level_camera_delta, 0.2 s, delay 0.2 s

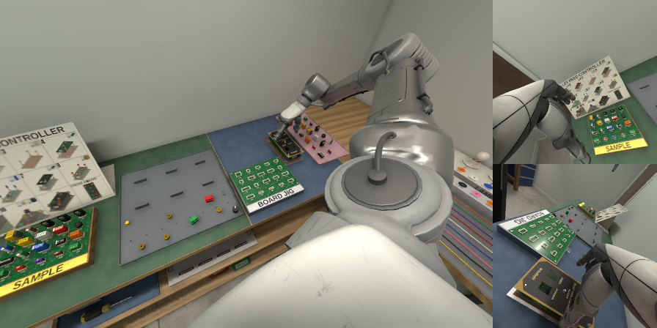R 188 537 656, -1 100 0, -91 -1 -42, 74, tips 9 -10 133, 17 112 134, 6 48 83, -11 43 71. L -599 218 108, 0 100 0, 63 0 -77, 104, tips 9 10 133, 25 -112 135, 6 -113 135, -11 -113 131. Base. Head -39 48. Camera 636, 0 75 66, 100 0 0

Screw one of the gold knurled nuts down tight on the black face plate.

R485501483500498500489t502510501i499493501m500500498r500501500 L500500500500500500500 B500500500 E501500
